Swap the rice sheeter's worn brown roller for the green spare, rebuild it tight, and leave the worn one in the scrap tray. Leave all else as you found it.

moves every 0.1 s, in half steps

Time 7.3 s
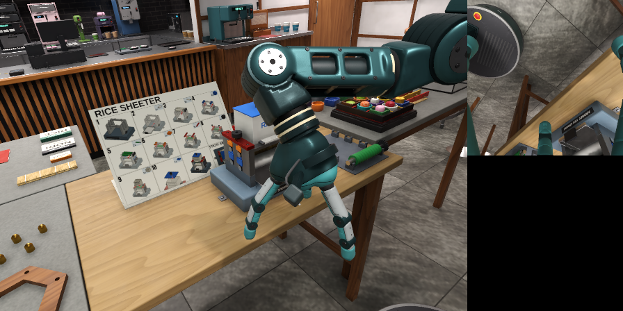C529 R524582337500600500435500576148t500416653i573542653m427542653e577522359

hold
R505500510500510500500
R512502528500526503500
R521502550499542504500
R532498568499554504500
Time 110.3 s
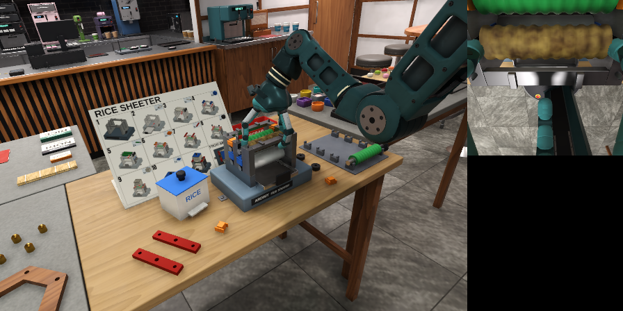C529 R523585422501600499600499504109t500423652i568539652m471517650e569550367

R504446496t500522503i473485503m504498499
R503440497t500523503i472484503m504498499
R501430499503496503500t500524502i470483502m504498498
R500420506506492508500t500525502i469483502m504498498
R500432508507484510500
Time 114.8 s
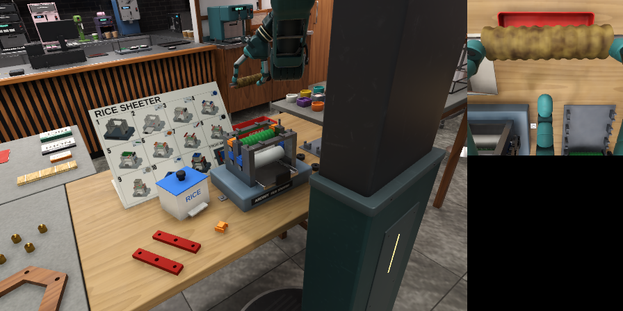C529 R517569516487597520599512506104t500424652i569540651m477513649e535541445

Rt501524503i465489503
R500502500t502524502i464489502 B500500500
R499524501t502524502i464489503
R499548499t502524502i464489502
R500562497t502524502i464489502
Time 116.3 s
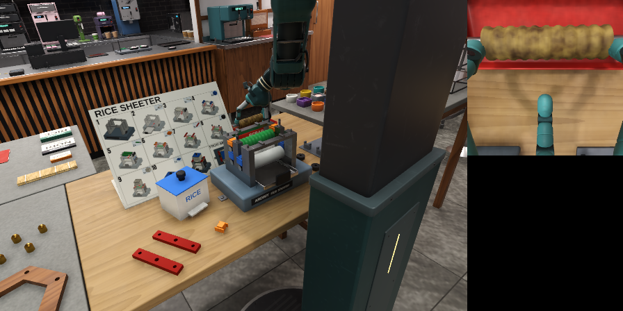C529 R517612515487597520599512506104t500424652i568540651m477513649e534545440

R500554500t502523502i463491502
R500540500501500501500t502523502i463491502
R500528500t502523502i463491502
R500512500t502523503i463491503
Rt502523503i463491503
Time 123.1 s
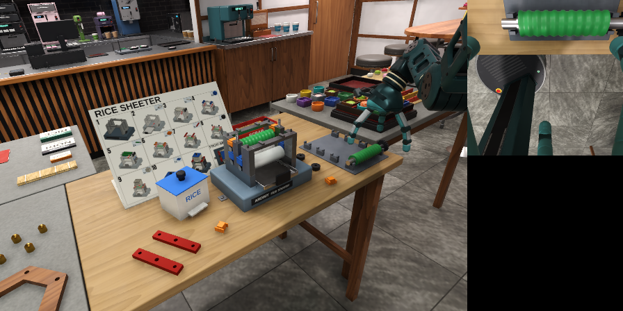C529 R604600441500600499600500505148t500418652i571541653m428541652e602544379

hold
hold
hold
R507514510 B500500500
R517526517
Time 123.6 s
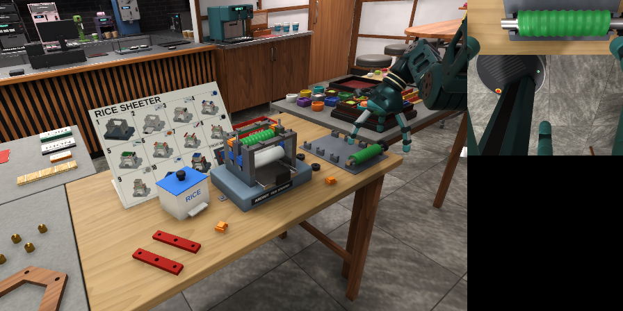C529 R605601442500600499600500505148t500418652i571541653m428541652e602543380

R525534521
R523536519503500500500
R515540514
R504544504
R500544500
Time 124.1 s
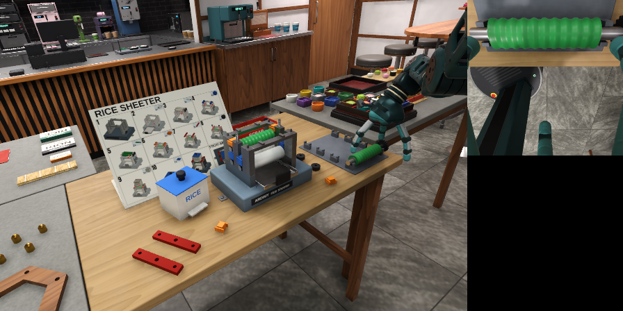C529 R609611446500600500600500505148t500418652i571541653m428541652e606538386

R500538500
R500522500
R500508500
hold
hold
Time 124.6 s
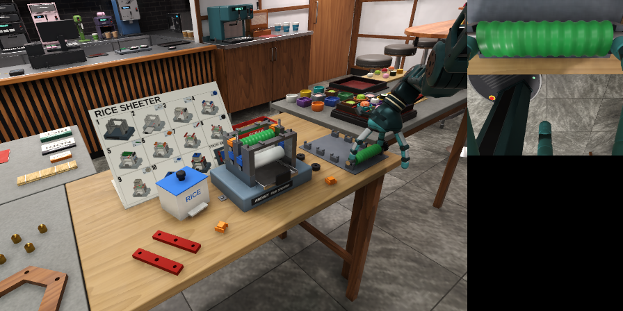C529 R609616446500600500600500505148t500417652i571541652m428541652e606535388

Rm503498500
Rm508496500
Rm511494500
R499500501m510494500
Rm510494500
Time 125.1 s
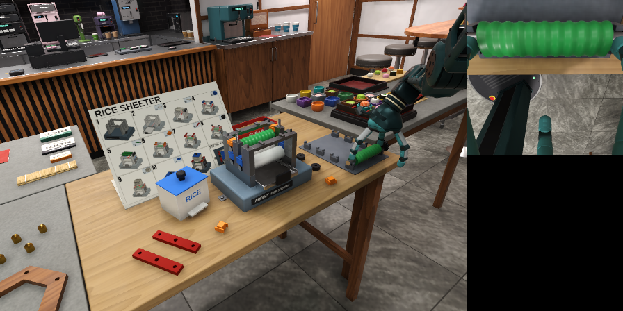C529 R609616446500600500600500505140t500417652i572541652m440534652e606536388

Rm510494500
Rm510494500
Rm510494500
Rm510494500
Rt500509502i491495503m506497500
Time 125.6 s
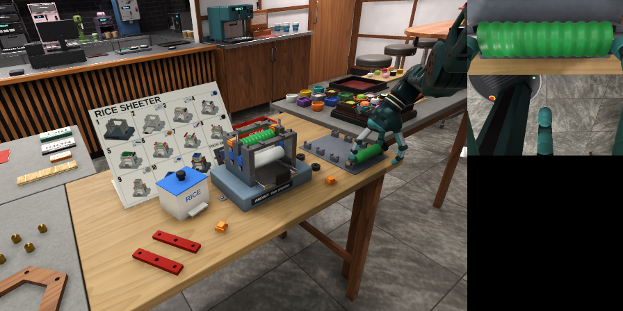C529 R609616446500600500600500505129t500417652i572541652m454527652e606535388

hold
Rt500512501i488493502m503498499
R500502500m503498500
R499504501t500512501i487493502m505497500
Rt500514502i485491503m506496500
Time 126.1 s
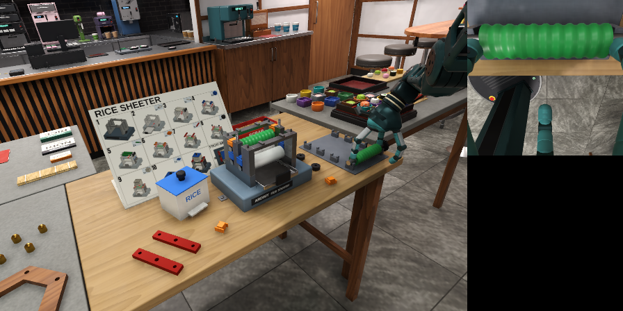C529 R609616446500600500600500505119t500422652i569540652m460523652e606535388

Rt500516502i482490503m507496499
Rt500517502i480489503m508496499
Rt500518502i479488503m507496499
Rt500518502i477487503m506497499
Rt500519502i475486503m504497499
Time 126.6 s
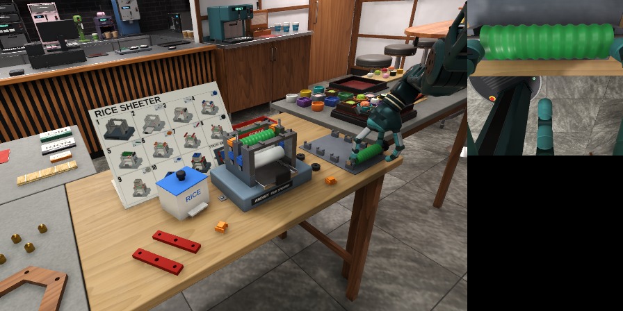C529 R609616446500600500600500505110t500424652i569540652m470517651e606535389

Rt500520502i474485503m504498499
Rt500521502i473485503m504498499
R499492499t500523502i472484503m504498499
R499482499i471484502m504498498
R500468500t500524502i469483502m504498498
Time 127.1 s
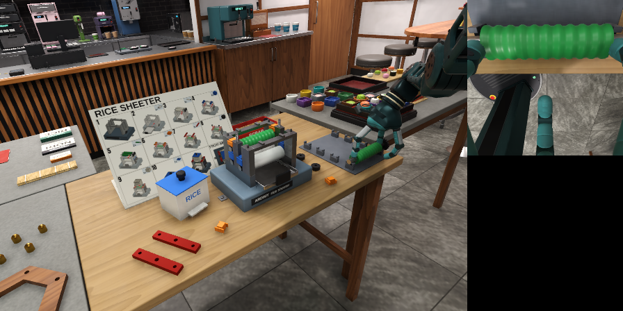C529 R609614446500600500600500505106t500424651i569540651m476514649e606536387

R499456501t500525502i468482502
R489440500t500526502i467482502m503498499
R473426499
R448424497500506500500i466482503
R426430494500514500500
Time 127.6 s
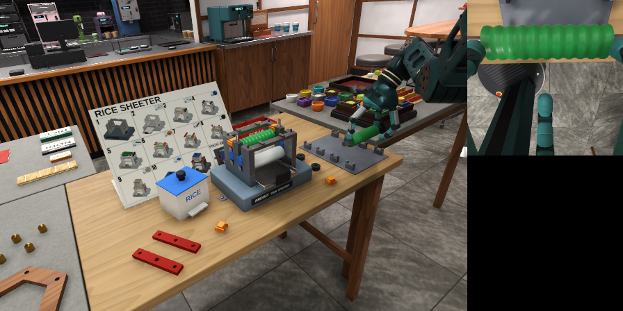C529 R603599446500600500600500503103t500424651i569540651m479512648e602541383

R412436488500516500500i466482502
R408442487500516500500i466482502
R405446484499516501500i466482502
R405450481500514503500i466482502
R405454476501510501500i466482502
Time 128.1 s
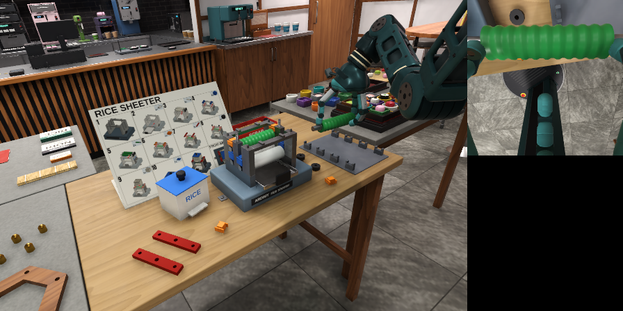C529 R576583441500600500599500488103t500425651i569540651m479512648e590546378

R406454474500508500500i466482502
R403454472i466482502
R404456470500498503500i465482502
R404458467500494503500i465482502
R404460467500492500500i465483502
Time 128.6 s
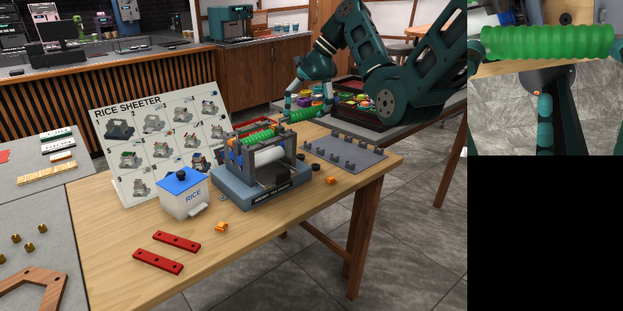C529 R550571433500600499599500488103t500425651i569540651m479512648e579548376

R401466467500486500500i465483502
R399474470500482500500i465483502
R397488474501482501500i465483502
R401500483501482501500i465483502
R422514492499488501500i465483502
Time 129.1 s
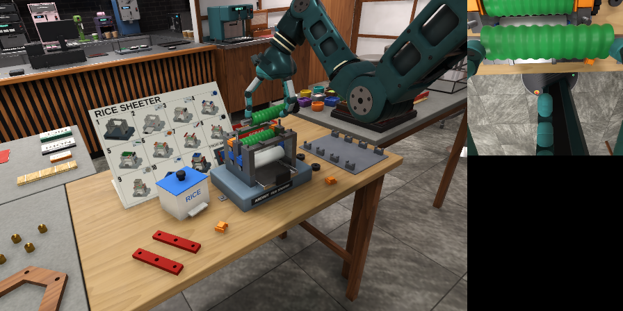C529 R526568427501600500600499502103t500425651i569540651m479512648e566545376

R445518500500494503500i465483502
R473512502i465483502
Ri465483502
Ri465483502
Ri465483502
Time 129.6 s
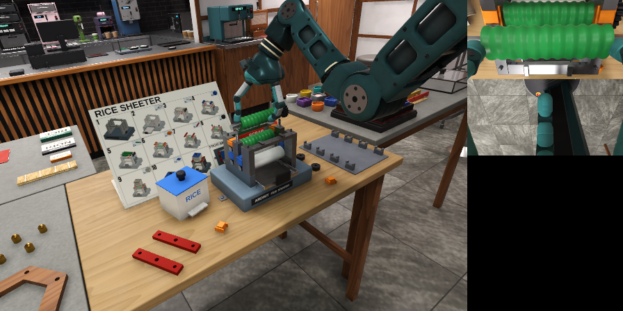C529 R519570427500600499600500505103t500425651i569540651m479512648e563544376

R501500499i464483502
Ri464484502
R507502493503500497500i464484502
R518508478506502494500i464484502
R522520471507502493500t501525502i464484502
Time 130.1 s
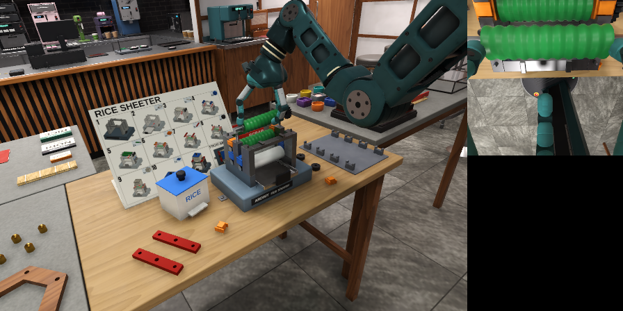C529 R521572424503600502600497504103t500425651i569540651m479512648e564545374

R516532477507502493500t501525502i464484502
R508536488t501525502i464484502
R501534496t501525502i464484502
R499526499501500499500t501525502i464484502
R494514497t501525502i464484502
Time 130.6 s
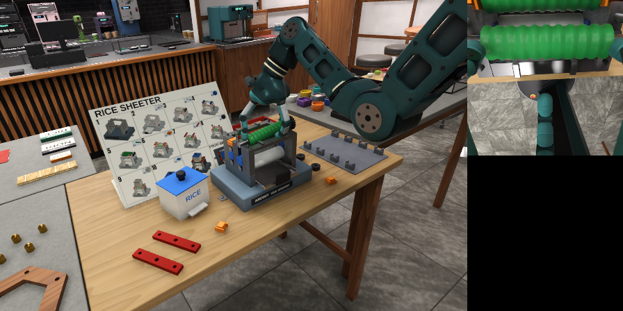C529 R522581422506600504600494503103t500424651i569540651m479512648e566549368

R496508496500500503500t501525502i464484502
R500508497496500507500t501525502i464484502
R503510500495500509500t501525502i464485502
R503510503496500507500t501525502i463485502
R503512503497500506500t501525502i463485502
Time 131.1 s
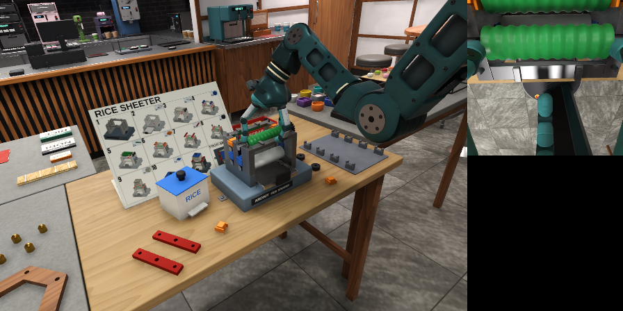C529 R522583422501600500600499503103t500425651i569540651m479512648e567550367

R501514501t501525502i463485502
R500516500t501525502i463485502
R500516500t501525502i463485502
R501512499t501525502i463485502
R501506499t501525502i463485502
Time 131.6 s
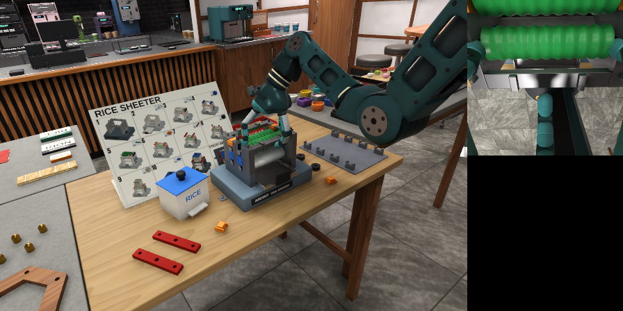C529 R522587422500600500600500503103t500425651i569540651m479512648e568551366

Rt501525502i463485502
Rt501525502i463485502
Rt501525502i463485502
R501500499t501525502i462486502
R501502499t501525502i462486502
R501506499t501525502i462486502
R501512499t501525502i462486502
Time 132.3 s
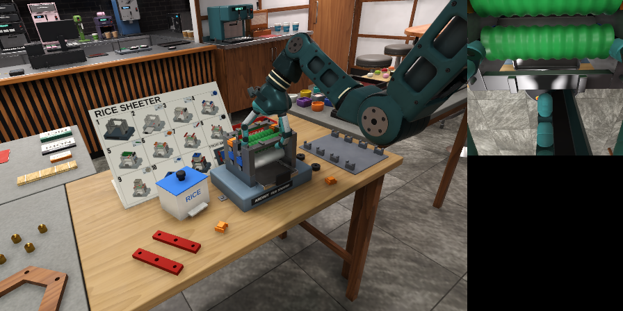C529 R522588422500600500600500503103t500425651i569540651m479512648e569551366

R501512499t501525502i462486502
Rt501525502i462486502
Rt501525502i462486503
Rt501525502i462486503
Rt501525502i462486503
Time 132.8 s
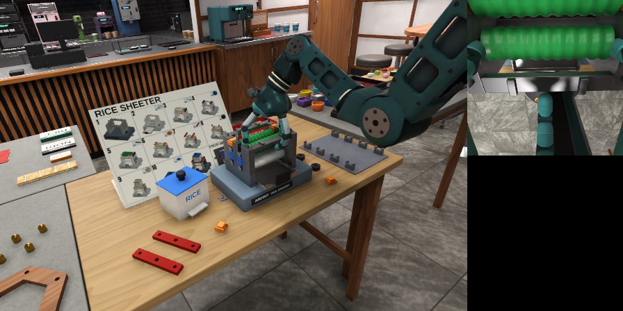C529 R522589422500600502600500503103t500425651i569540651m479512648e569551366

R501500499t501525502i461486503
R501490499t501525502i461486503
R501486499t501525502i461487502
Rt501525502i461487502
Rt501525502i461487502
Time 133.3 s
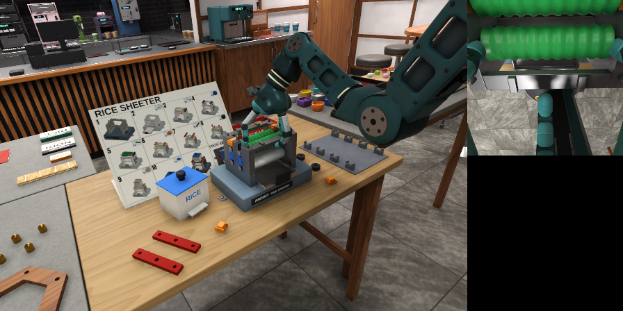C529 R522588422500600500600500503103t500425651i569540651m479512648e568551366

Rt501525502i461487502
Rt501525502i461487502
Rt501525502i461487502
R500500497t501525502i461487502
R500506497t502525502i461487502
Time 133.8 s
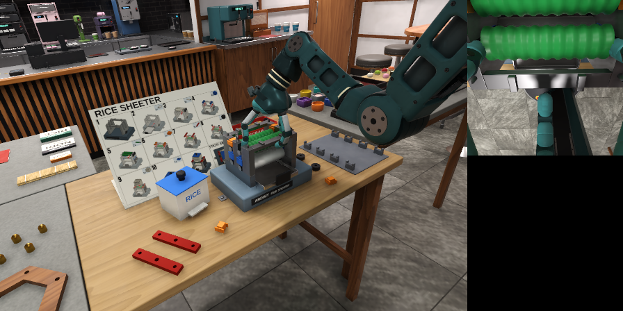C529 R522588422500600500600500503103t500425651i569540651m479512648e568551366

R500512497t502525502i461487502
R500512497t502525502i460487502
Rt502524502i460488502
Rt502524502i460488502
Rt502524502i460488502
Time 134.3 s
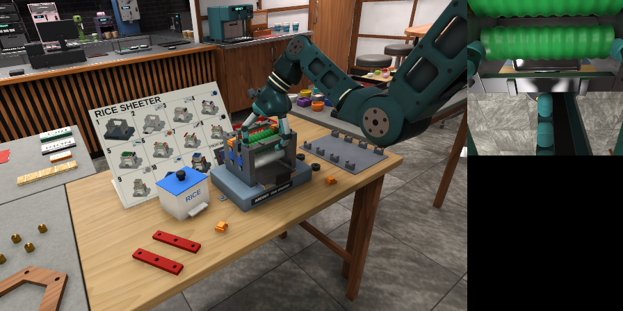C529 R522589422499600500600501503103t500425651i569540651m479512648e569551366

Rt502524502i460488502
Rt501512502i481493504
Rt500500501i500500501
Rt500499500i501500500m499500502
Rt500499500i501501500m499501503
R501502499t500499499i501500500m498501502
Rt500498499i501501500m498501501
Rt500497500i504502501m483510503
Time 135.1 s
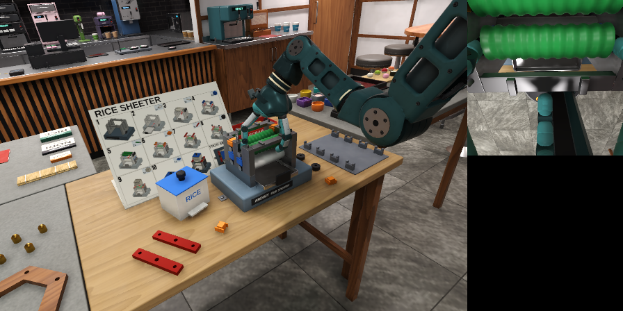C529 R522589422500600500600500503109t500421650i572542650m477513650e569551366

Rt500495501i503502502m469518504
Rt500491501m461523503
Ri499500502m468519500
R497490500t500495500m480511498
R497472500t500497499i497498501m491505498
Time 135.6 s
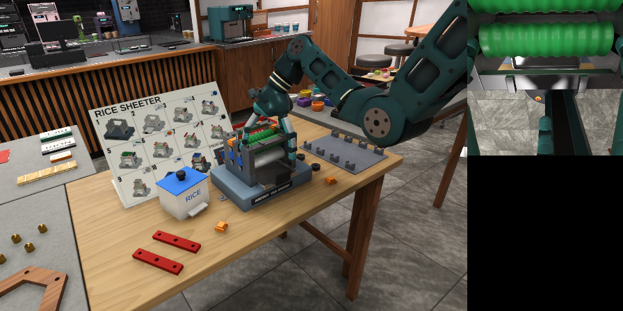C529 R523589421500600500600500504148t500416653i576544652m433538654e569551366

R497454500t500498499
R499450501t500500499i496497500m498501499
R500462500t500504501i495497502m503498501
Rt500512503i487492504m513493503
Rt500502500i500500499m499501499
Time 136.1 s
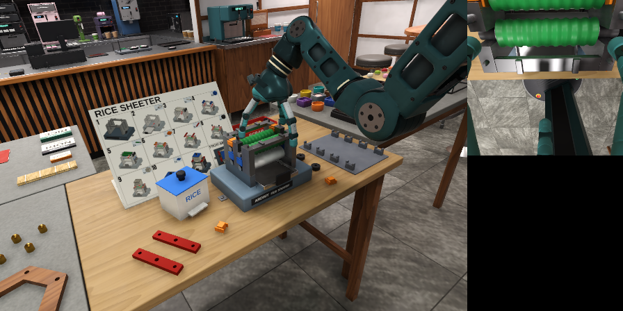C529 R523579421500600501600500503144t500418653i570540654m432539654e567550368

Rt500503501i496498501m504498501
R500500500t500495498i506504497m492504498
R511498500500496500500t500502499i500500498m502499499
R533494501499492499500t500508498i496497498m506496498
R552496500500488497500t500513499i492496499
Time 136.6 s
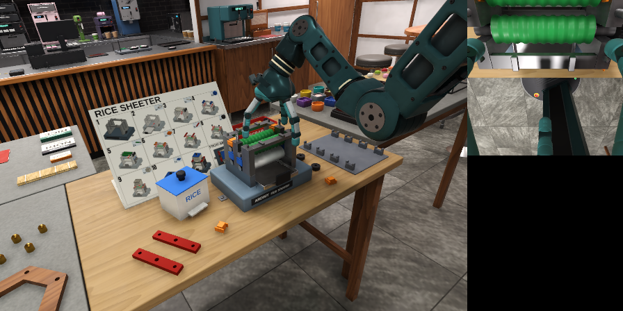C529 R526579421500600500600500506133t500424653i565538653m437537653e569550369

R561502500501484499500t500511499i491495499m508495499
R562512498500484500500t500507500i491495500m510494500
R561520497499486499500t500505500i490494500m510494500
R555532497500490497500t500505500i490494500m510494500
R547542500t500506500i490494500m510494500
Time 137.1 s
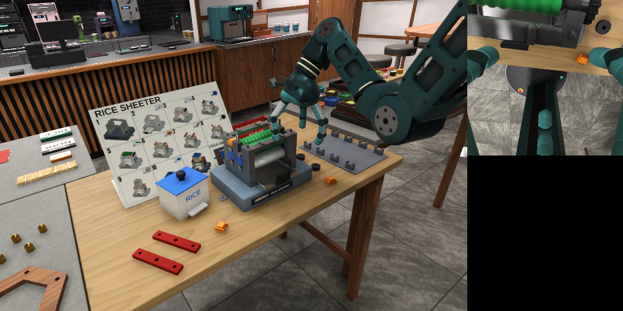C529 R541583421501600501598499519102t500438652i551529653m451528652e576552366

R542548502500498497500t500507500i490494500m510494500
R540550505t500508500i490494499m510494496
R537550507t500508500i490494494m510494491
R538552509500498500500t500508500i490494489m510494487
R539550512t500510498i489494486m510494488
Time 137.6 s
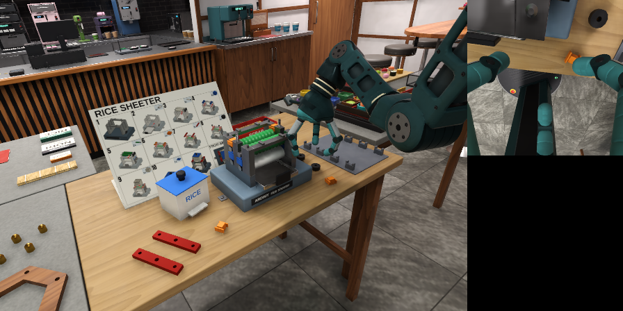C529 R552596422502600500598498520069t500450652i534520647m467519644e580554363

R539550512501498499500t500512493i491495490m504498494
R539550512501496499500t500511489i496498494m503498496
R539550512500494497500t500512487i498499498m502499499
R537548513500494497500t500509495i498499498m503498498
R537550513500492500500t500504501i493496496m507496496
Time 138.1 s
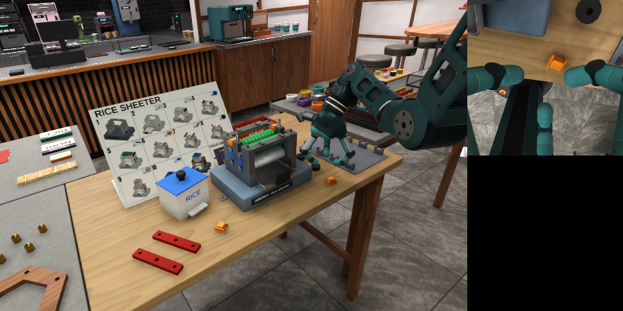C529 R562610426503600500597497524045t500468639i526515636m474515637e583554364

R533550512500490500500t500497501i499500500m501500500
R524546506501490499500t500500496m498501501
R514532502501492499500t500500497i501501501m499501501
R506516503t500505497i495497497m505497497
Rt500500499i501500500m500500501
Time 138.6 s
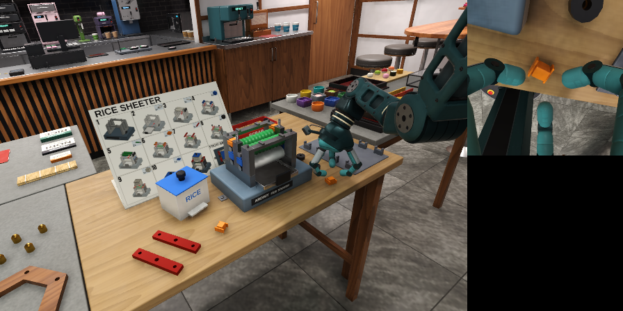C529 R568620428503600501595496531040t500469638i523513635m476514635e585552367

Rt500505497i497498499m503498499
R499498499t500500499i504502502m496502502
hold
hold
R500514500
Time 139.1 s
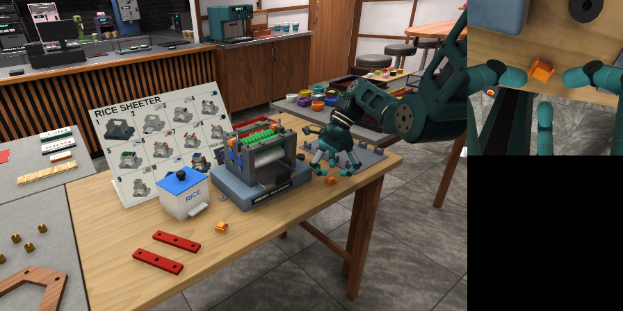C529 R568620427504600501595496531042t500470636i525514636m475515636e585552367

R501526499
R501530499
R499526499
R499516499
hold
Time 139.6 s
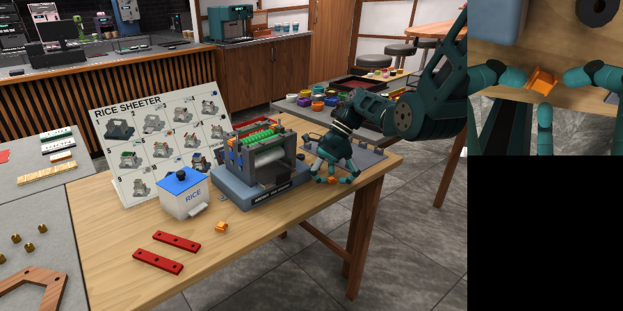C529 R568626427504600501595496531043t500470636i526515636m474515636e585552368

hold
hold
Rt500506500i496498500m504498500
R500502500
Rt500505500m504498500
Rt500503500i496498500m504498500
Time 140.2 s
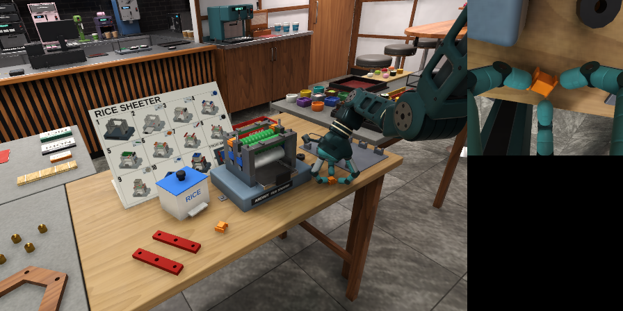C529 R568626427504600501595496531034t500476636i522513636m478513636e585552368

Ri496498500m504498500
Rt500502500i496498500m504498500
Rt500503500i496498500m504497500
Rt500503500i500500501m502499500
R500500500t500500499i498499499m502499498
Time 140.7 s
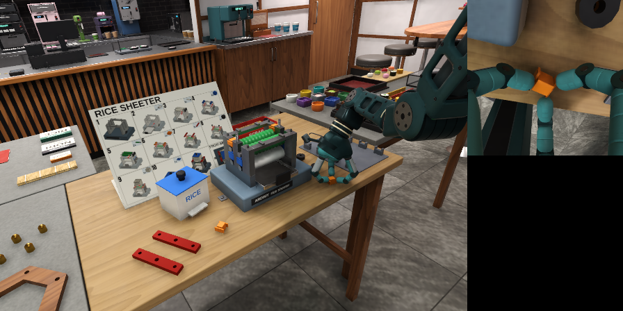C529 R568626427504600501595496531027t500478637i519511637m481511637e585552368

R500502500499502501500t500501498i495497496m505497496
hold
R500500500500500500500t500503499i494496497m506497497
Rt500504499m506496497
Rt500505498i493496496m507496496
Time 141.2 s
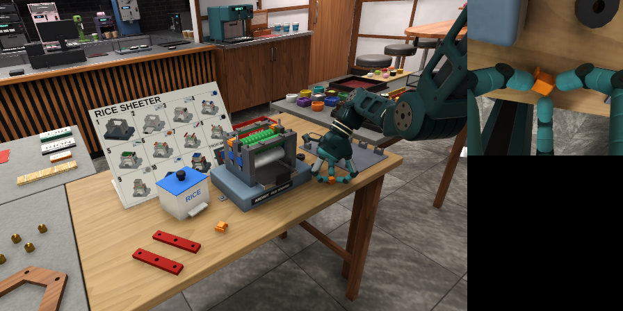C529 R568626427503600501595497531026t500478636i518511636m482510636e585552368

R500494500i492495496m508496496
R501484499
R499466499500504500500t500506497i491494495m509495495
R497444500500510500500t500507496i490494493m510494494
R490420499500514500500
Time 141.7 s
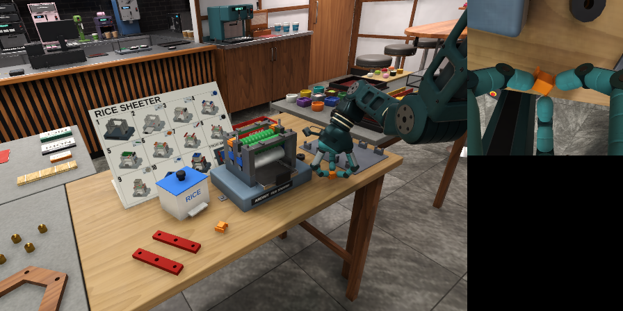C529 R568619427503600501596497527026t500478636i518511637m482510637e585553366

R480404495500516500500t500508496i489493492m511494493
R464398491500516500500
R447402489500514500500
R432410491500510500500
R422418495500504500500
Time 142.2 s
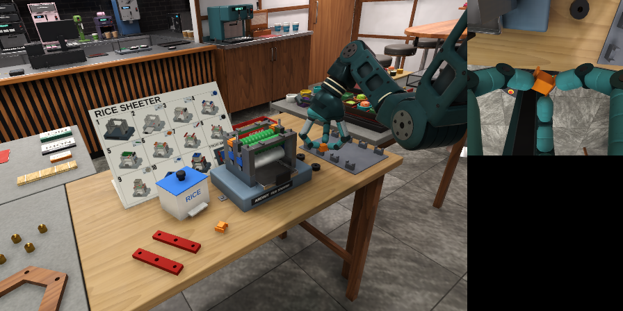C529 R557593425503600501599496515026t500478637i518511637m482510637e582554364

R414426504500498500500
R410432514499492501500
R419444528499486501500
R436462539500480500500
R459482544500478500500
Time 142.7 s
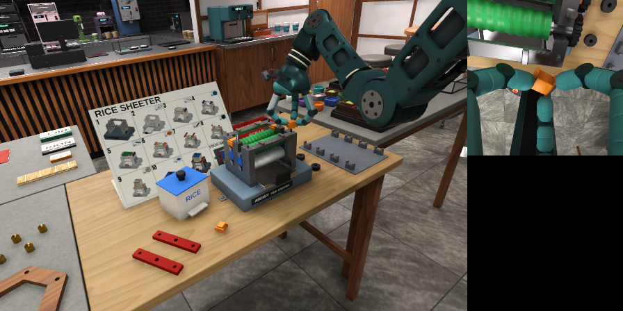C529 R536577430504600501597496524026t500478637i518511637m482510637e571546376

R480500544499478501500
R495518543500474503500
R507530539501470501500
R511528529500470500500
R508518518500474500500
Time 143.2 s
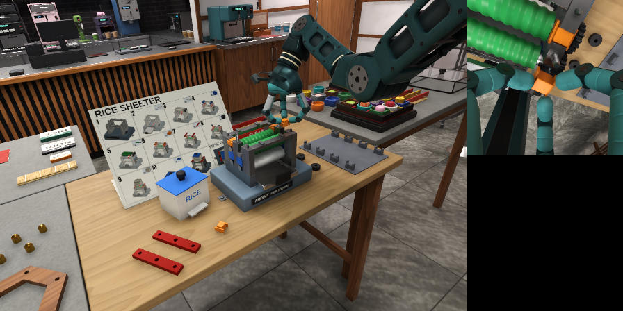C529 R534581440503600501589497545026t500478637i518511637m482510637e568537386

R504510507500482500500
hold
R500500500
hold
hold
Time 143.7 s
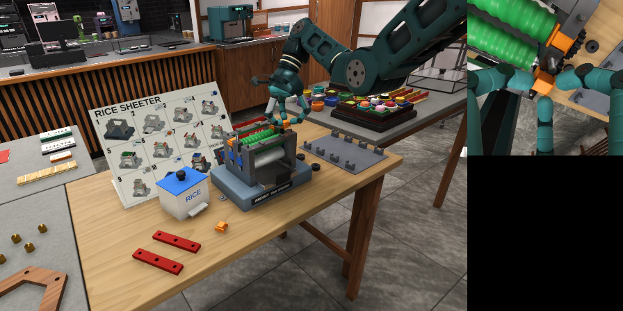C529 R535583441503600501584497554026t500478637i518511637m482510637e568536388

R500502500502500504500
R501506499502500507500
R501512499
R501518499
R500520500
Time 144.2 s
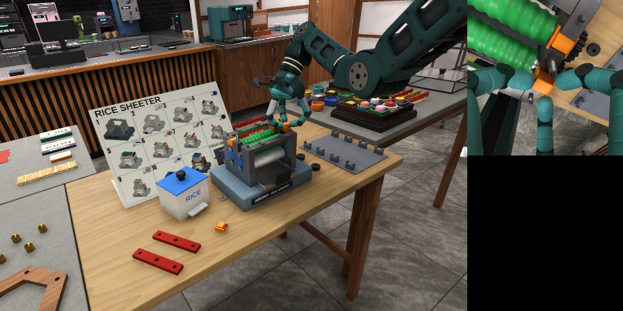C529 R535585441499600502584499554026t500478637i518511637m482510637e569537387

R500518500
R500512500
hold
hold
Rt500504497i494496496m505497497
